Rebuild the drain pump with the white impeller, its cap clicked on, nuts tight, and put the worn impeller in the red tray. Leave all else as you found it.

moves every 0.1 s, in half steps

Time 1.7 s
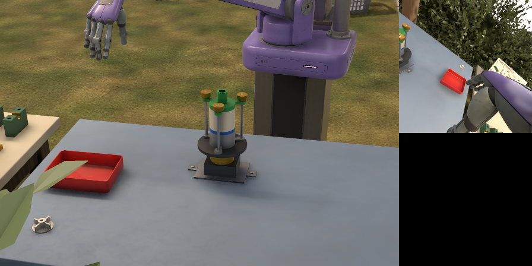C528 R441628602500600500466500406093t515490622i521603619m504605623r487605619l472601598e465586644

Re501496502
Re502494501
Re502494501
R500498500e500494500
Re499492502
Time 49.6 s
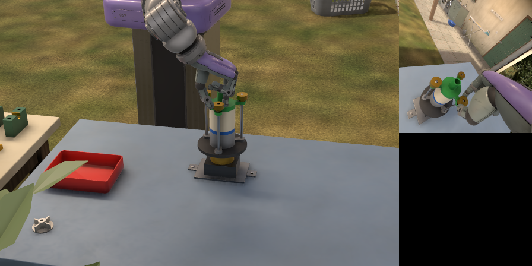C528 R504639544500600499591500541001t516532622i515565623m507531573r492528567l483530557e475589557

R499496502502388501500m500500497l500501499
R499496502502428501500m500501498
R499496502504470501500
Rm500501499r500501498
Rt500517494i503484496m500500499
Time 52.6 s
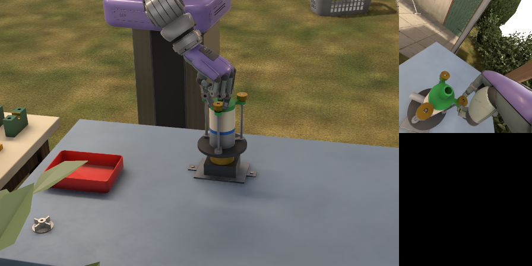C528 R505639544500600500595500470002t515532621i515564622m507533577r492529570l484530560e474589577

R499496502501382498500m500499496r500499496
R499496502500380500500m500499496r500499496l500501499
R499496502502380501500
R499496504502382501500m500500497r500500497l500501499
R497496503502410501500t501511497i501490498m500500499r500500499
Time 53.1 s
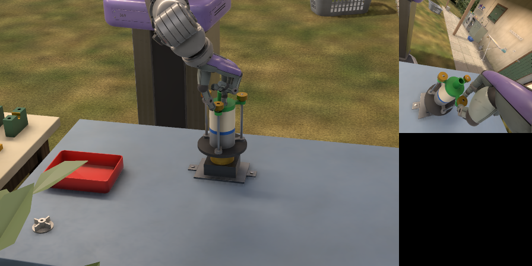C528 R505639544501600500580500559001t515532621i515564622m507532572r492528566l483531557e480589549

R499496504502460501500t500499500i500499500m500500501r500500501l500499501
R497498503501520502500i500501500m500500502l500499501
R497498503499574502500
R497498503500606500500t500500499i500501500
R499498502500618500500t500499500
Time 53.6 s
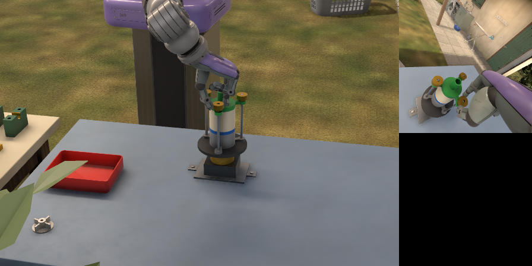C528 R504639544500600500592500539005t514530622i515567623m507532574r492528567l483530558e476589554

R499498502498620499500t501498500i500502500
R499498502498622499500t501498500i500502500
R497496503498622499500t500497500m500500502r500501502l500500502
R498496501498620499500t500497500i500502500m500500505r500502505l500501505
R499496502498620501500t500503500i500499500m499504513r499503510l499503513
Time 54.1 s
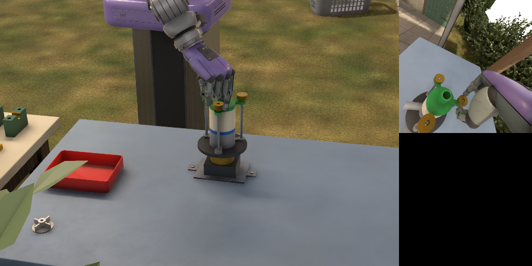C528 R504639544500600502573501432010t515526621i515569623m507532577r492529571l483530561e475589582

R499498502496620501500i500498500
R499496502496596501500
R500494500496556501500t500503501i500498500
Rt500502500m500501500l500500501
Rt501510497i501490498m500499497r500499497l501499498
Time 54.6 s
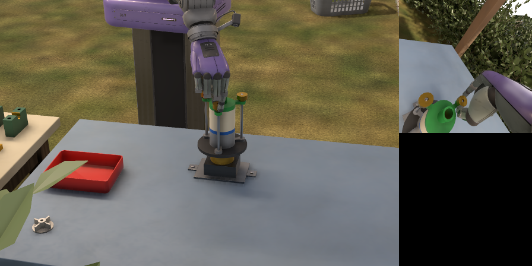C528 R504639544500600501525501403007t515529622i515567623m506536587r491531578l482532570e487589594

R499498502498494499500t502518493i502483496m500498496r500499496l502499496
R499498502498486499500t503520492i503482495m500498496
R499498502500460500500t503521492i503481495m501498496r500499496l502500496
R499498502500422500500m501498496r500499496l501499496
R499498502500394500500t502519493m500499496r500499496l501499496
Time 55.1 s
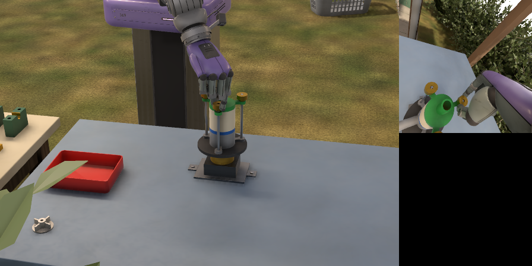C528 R505639544499600500560501420002t516532621i515565622m507533581r491529573l483531564e481589590

R498496501501384498500m500499496r500499496l501499496
R498496499501382498500m500499496r500499496l501500496
R498496499501382498500m500499496r500499496
R498496501501382498500m500499496r500499496l500500498
R498498501502380499500m500499496r500500496l500500498
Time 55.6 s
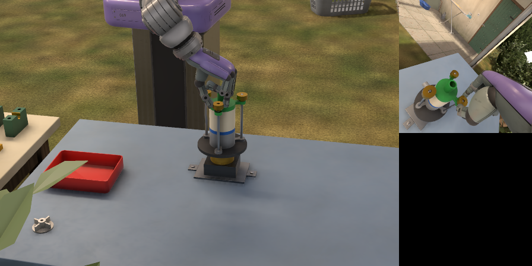C528 R504639544500600499599500511002t516532622i515565622m507532575r492528568l484530558e473589565

R499498502502382501500
R499496502502382501500t500519493m500500497r500500497l500501499
R499496502502406501500
R499496502504450501500m500501498r500500497
hold
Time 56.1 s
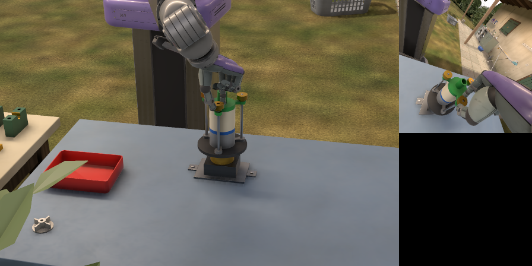C528 R505639543501600500566499575002t517532622i515565622m507532571r492528565l483531556e483589545

hold
R499498504499506502500t499512496i502488497m500500499
R499498504499518502500t500504499i501496499m500499500r500500499
R497498503500554500500t501500500i500501500m500500501r500500501
R497498503500592500500t501500500m500500501
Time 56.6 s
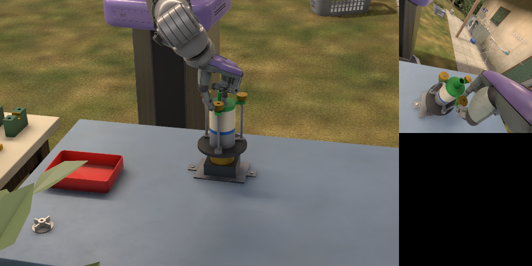C528 R504639543500600500583500556004t516530622i516567623m507532571r492528566l483531556e481589548

R499498504500614500500t501500500
R499496504500620500500t501499500i499500500r500500499
R499496504498618499500t500498499i500502500r500500499
R499498504498618499500t500497499
R499498502498620499500t500498500
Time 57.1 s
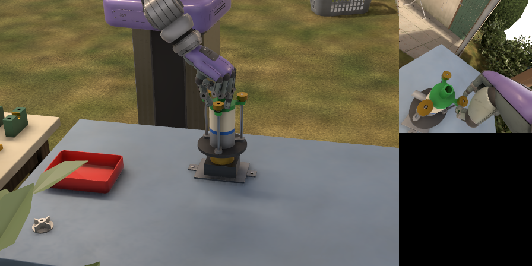C528 R505639544500600502590501457008t517528621i515569623m507533571r492528566l483531557e473589574

R498498501498620501500t498501500m499504515r499503512l499501514
R499496504498620501500t499504501i500497500
R499496504496610501500t499504500i500493499
R499494502496574501500t499504500r500501503
R500496500496536501500t500504499i500499500
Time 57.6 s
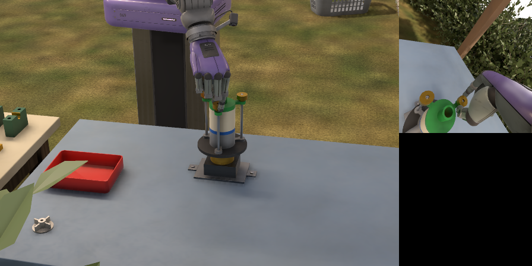C528 R505639544500600501527501404007t515529622i515566622m506536586r491531579l482532570e485589593

R498496501498510501500t501512496i501491499m500499498r500499497l501500498
R498498501499498502500t503521492i502484496m500498496r500499496l501499496
R498498501500490500500t503523491i503481495r500499496l502499496
R499496502500478500500t503524491i503479494m500498496r500499496l502499496
R499496502500442500500m501498496r500499496l502500496
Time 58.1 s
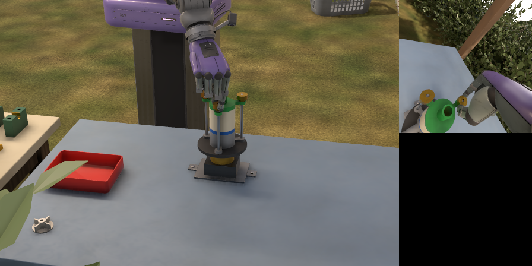C528 R504639544500600500536500407003t515532622i515565622m506534582r491530574l484531565e485589593

R499496502500406500500m501499496r500499496l501499496
R498494499501386498500m500499496r500499496l501499496
R500492500501382498500m500499496r500499496l500500497
R499490502501380498500m500499496r500499496
R499490502501382498500m500499496r500499496l500500498
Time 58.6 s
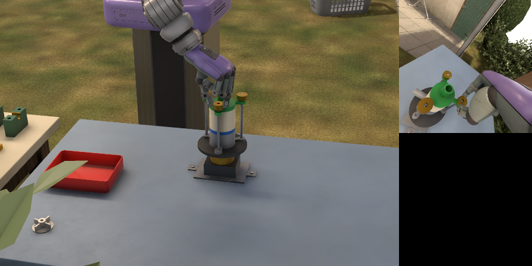C528 R504638544499600499598500480002t515532622i515565623m507533576r491528569l484530559e473588574

R499492502501382498500m500499496r500500496l500500498
R499496502502382499500
R499498502502382501500m500500497r500500496l500501499
R499496502502390501500
R499496502502428501500
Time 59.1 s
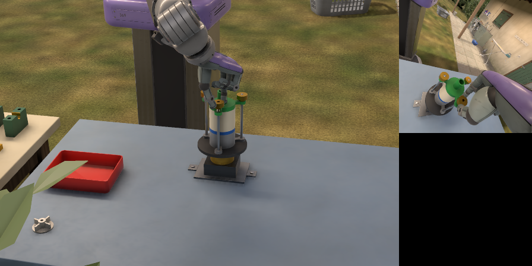C528 R505638543501600499570500571002t514532622i515565623m507532571r492528565l483531556e481588548

R499496502503470503500
hold
hold
R497498503500512500500
R497498503500528500500t504521492i503481495m500500498r500501498
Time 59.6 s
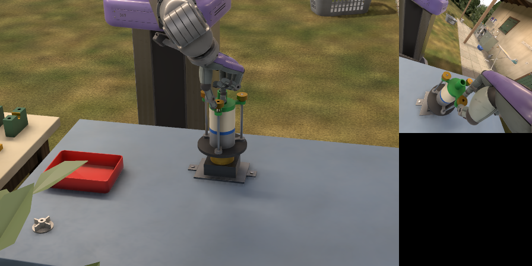C528 R505638544500600500570500572002t514532622i515565623m507532571r492528565l483531556e484588545

R497498503500554500500t504520492
R499496504500578500500i503482495m500500499
R499496504500590500500t504519492
R499496504498592499500t504519493r500500498
R499498504498592499500
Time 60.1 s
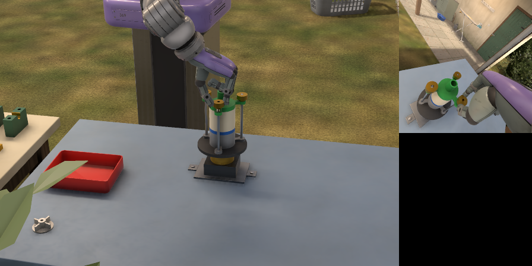C528 R504638544500600501600500510002t515532622i516566623m507532570r492529564l483531556e474588560

R499496504498586499500
R499488504498556499500t503518493i502483496
R499478502
R499472502
R498472499
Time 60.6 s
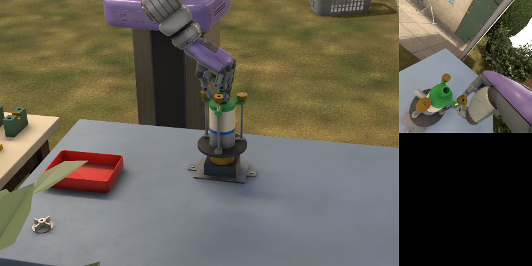C528 R505634544500600500597500477002t516533622i515566623m507532570r492529564l483531556e473585571

R495476488
R491484473500502500500
R487512455
R487542442
R485568440498502499500
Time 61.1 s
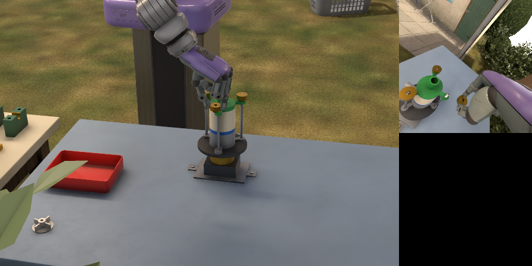C528 R503636535500600500597500476002t516533622i515566623m507532570r492529564l483531556e471586563

R485584442
R484594450498504499500
R489598458
R490602468
R492604475500502500500
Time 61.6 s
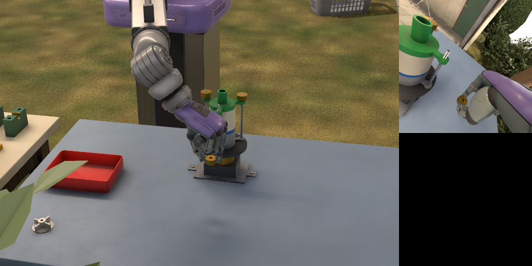C528 R499663521500600500597500474002t516533622i515566623m507532570r492529564l483531556e469607551

R495600486
R496592493498504499500
R499572498
R498548501
R499524502
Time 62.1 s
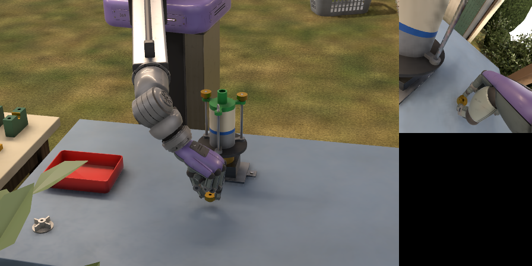C528 R499682519501600500596499472002t516533622i515566623m507532570r492529564l483531556e468626548

hold
hold
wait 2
R497500503
R495506503
R495508503502500499500t502517494
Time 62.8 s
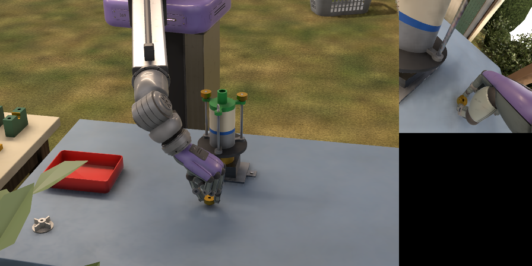C528 R498684520501600500596499472002t516533622i515566623m507532570r492529564l483531556e468628548

R497506503
hold
R499500502t501513495i502486497r500500499
R499498502t501504499i501495500
Rt501500500i500501500r499500500l500500499
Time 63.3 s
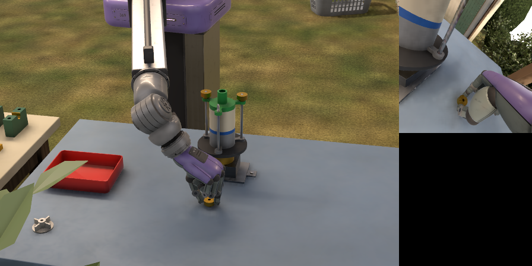C528 R498685520501600501596499472003t515532622i515567623m507532570r492529564l483531556e468629548

Rt501499500r499500500l500500499
Ri500501500r500500499l500500501
Rt500499500r501500500l500500501
Rt500497500i500503500
Rt500491500i500507500m500500504r500500503l500500502
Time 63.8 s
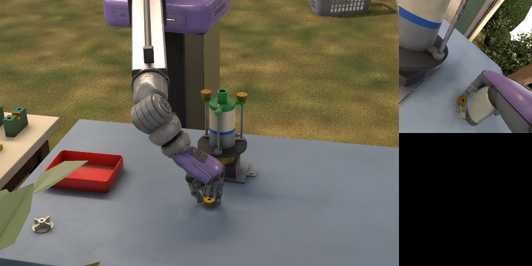C528 R498685520501600501596499472007t515529622i515569623m507532570r492529565l483531556e468629548

Rt500491500i500508500m500501507r500499505l500500508
Ri500504500m499502512r499502509l500500510
Rl500501510
Ri500498500m500502506r499501504
Rm500502504r500501503l500501505
Rr500501503
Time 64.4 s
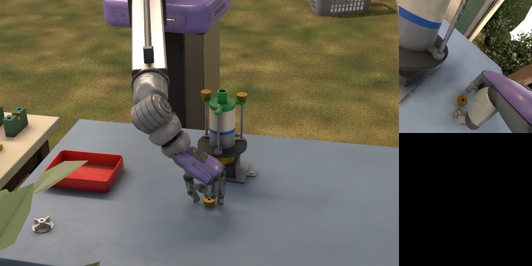C528 R498685520501600501596499472018t515521622i515574623m506535584r492530576l482532568e468629548

Rm500501503
Rl500501502
Rm500501502
hold
R499484502
R499462502
R499436502
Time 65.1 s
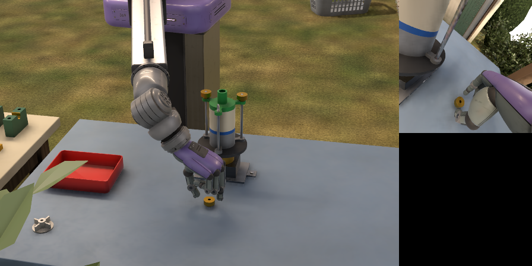C528 R499681520501600501596499472019t515521622i515573623m506537587r492531578l482532570e468627548

R501414502
R507398504
R514390504
R519392507
R524396513
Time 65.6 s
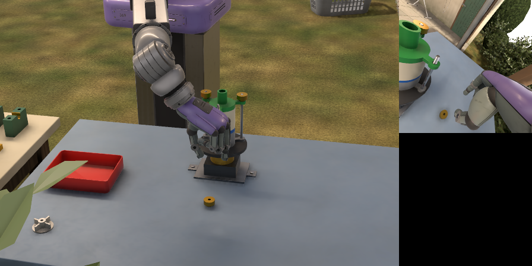C528 R501658520501600501596499472019t515521622i515573623m506537587r492531578l482532570e470605549

R526412517500506500500
R522432518500518500500
R520448520500536500500
R519456522500554500500
R520458526498566499500
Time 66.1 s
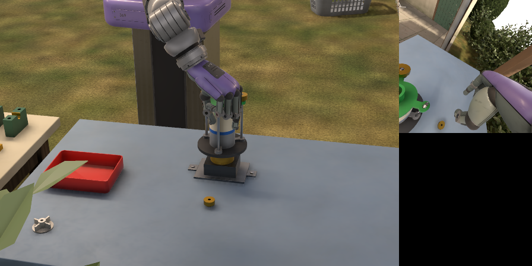C528 R508640525501600501584500445019t515521622i515573623m506537587r492531578l482532570e477590560

R519460530498572499500
R519464536498572499500
R519466538500574500500
R518472542500574500500
R519474545499574502500
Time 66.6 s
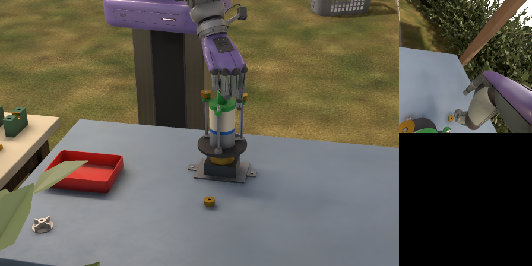C528 R512632534501600500534499406019t515521622i515573623m506537587r492531578l482532570e490583581

R517478546499574502500
R514482547499574502500
R513488551500574500500
R513492551502574501500
R511496553502576501500
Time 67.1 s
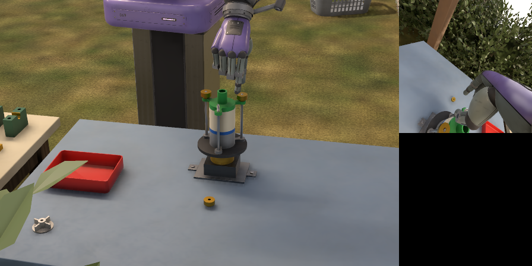C528 R516628546501600499470500405019t515521622i515573623m506537587r492531578l482532570e507580596

R509500552501576502500
R507504550501572502500
R504510545504568501500
R503516536504556501500
R500520523504540501500
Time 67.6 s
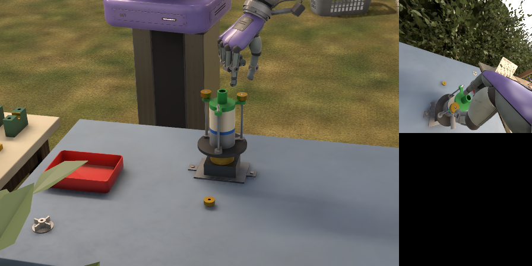C528 R518631557500600499423500436019t515521622i515573623m506537587r492531578l482532570e522581600

R499518512502524501500
R499510504502512501500
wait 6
R498498501
hold
hold
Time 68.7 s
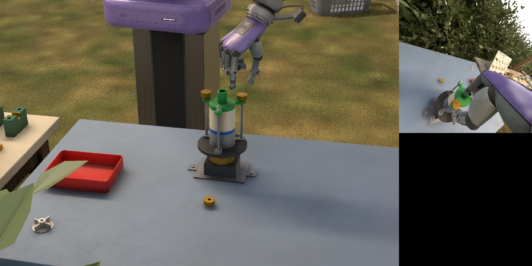C528 R518633557500600500418500442019t515521622i515573623m506537587r492531578l482532570e525583598

hold
R498512499
R498524499
R498528499
R499524502
R499518502
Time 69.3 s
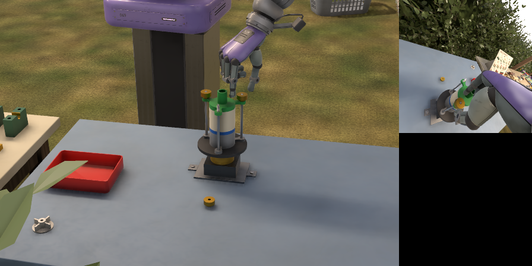C528 R518638557500600500418500442019t515521622i515573623m506537587r492531578l482532570e525588598

R498512501
R498506501
hold
hold
Rt500504500i500494500
Rt500507500i500492500
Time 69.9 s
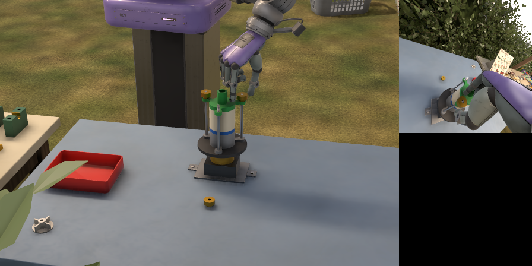C528 R518640557500600500418500442018t515522622i515572623m506537587r492531578l482532570e525590598

Rt500510500i500493499
Rt499507500i500494499
Rt499499500
Rt500505498i500498500
Rt502518493i502485496m500498497r500499496l501499498
Rt504530487i505473491m500498496l501499496
Rt505533485i506469488m500498496r500499496
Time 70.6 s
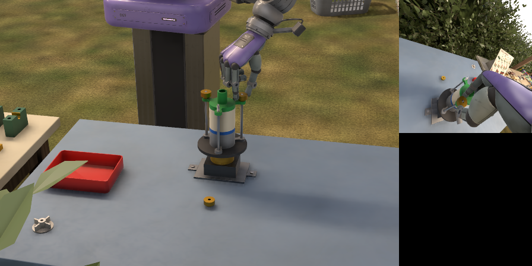C528 R518640557500600500418500442005t515530621i515564622m506535584r492531576l482532568e525590598

Rm500498496r500499496l502499496
Rm500498496r500499496l502500496
Rm500499496r500499496l501500496
R498498501m500499496r500499496l501499496
R498498501500498500500m500499496r500499496l500499496
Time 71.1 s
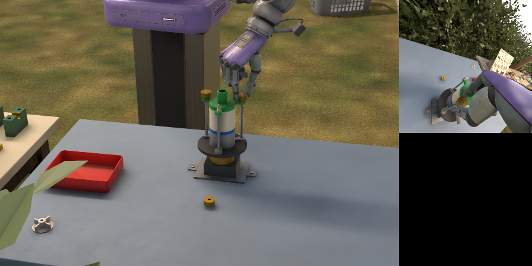C528 R518640557500600500419500442003t515530622i516563622m507533578r492529571l484531561e525590598

R498498501500492500500m500499496r500499496
R498498501500484500500m500499496r500499496l500500498
R498498501500466500500m500499496r500500496l500501498
R498498501500448500500
R498498501501424498500t503531485m500500497r500500497
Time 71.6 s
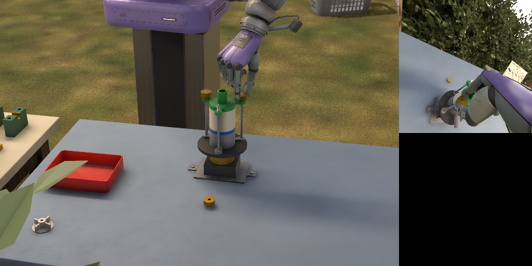C528 R518640557499600501439500421001t518531621i516563622m507532573r492528566l483531557e520590602

R498498499501406498500
R498498501499394498500t501530485m500501498r500500497
R498498501499392498500
R498498501499394498500
R498498501499392498500
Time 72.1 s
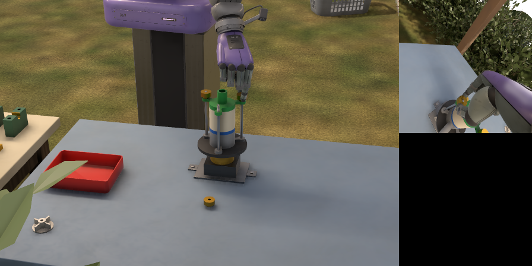C528 R518640557499600501527501404001t518532621i515564622m507533570r492528564l483531557e499590607

R498498501499394498500
R498498501501394498500t500529486i506468487m500500499
R498498501501392498500
R498496501501400498500t499522491i504475492
R498496501501440496500t500508497i501491498m500500501r500500499
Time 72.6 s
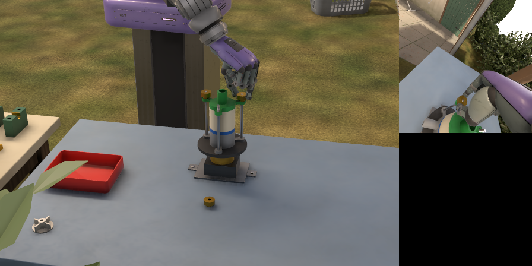C528 R518640557499600499592500460002t518532621i515564622m507533570r492528564l483531557e485590591

R498498501502490499500t501500500i500501500r500500501
R499498504502548499500t500499500r499500500
R499498504502592501500r500500499
R499498504500614500500t500499500i500499500m500500499r500500499
R499498502500620500500t501497500i500501500
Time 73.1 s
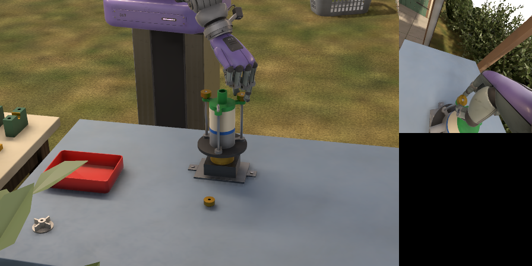C528 R518640557500600501553501415006t518530621i515567623m507533571r492528565l483531557e490590601

R499498502498618499500t501496499i500502500
R501498502498618501500t500497500i500503500
R499496502499620502500t499497500m500500505r500500503l500500503
R500496500499620502500t497500501i500501500m499503516r499503513l499501514
R498498499499620502500t497503501i500496500
